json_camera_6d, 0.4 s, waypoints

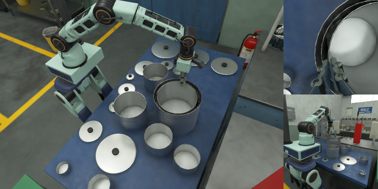R 218 -64 1008, 9 62 78, -40 74 -54, 3. Base. Camera 971, -9 -63 -77
{"arm": {"position": [0.218, -0.064, 1.008], "rotation": [0.912, 0.267, -0.312, -0.402, 0.739, -0.541], "gripper": 0.003}, "base": [0.000, 0.000, 0.000]}

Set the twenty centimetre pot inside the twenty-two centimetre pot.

{"arm": {"position": [0.218, -0.063, 1.008], "rotation": [0.912, 0.268, -0.311, -0.402, 0.739, -0.541], "gripper": 0.006}, "base": [0.000, 0.000, 0.000]}
